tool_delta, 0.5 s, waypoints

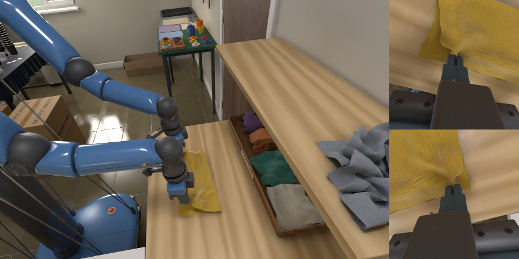R -82 608 376, 7 100 0, -3 0 -100, 2. L -106 607 575, 7 100 2, 31 0 -95, 2. Base. Camera 668, -5 65 76, 100 8 0

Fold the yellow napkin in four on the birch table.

R492489514500499493502 L495489513500499502498 B500500500
